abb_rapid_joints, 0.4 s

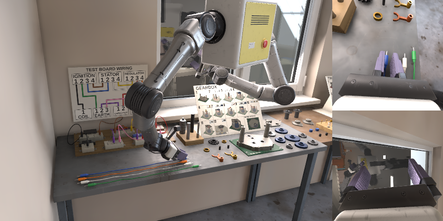R joints -33 6 -35 139 34 18 6, 283 -63 1185, 85 20 48, -52 38 76, 94. L joints -10 57 -59 98 108 -47 55, 80 245 786, -36 -75 -55, -90 43 1, 17. Torso joints 501. Base. Camera -616 1081 1411, 65 -67 -35, -71 -70 3
T_ROB_R: MoveAbsJ [-33.1,5.9,-34.8,139.1,34.2,17.8,5.7], vmax, fine, tool0;
T_ROB_R: g_MoveTo 94.0;
T_ROB_L: MoveAbsJ [-10.2,57.4,-58.8,97.5,107.8,-47.1,55.3], vmax, fine, tool0;
T_ROB_L: g_MoveTo 16.9;
Set_torso [501.5];
Set_base [0.0,0.0,0.0];

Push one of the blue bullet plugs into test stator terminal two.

T_ROB_R: MoveAbsJ [-33.1,5.9,-34.8,139.1,34.2,17.7,5.7], vmax, fine, tool0;
T_ROB_L: MoveAbsJ [-10.1,56.7,-58.6,96.4,107.8,-47.3,54.4], vmax, fine, tool0;
T_ROB_L: g_MoveTo 0.0;
Set_base [0.0,-0.1,0.0];
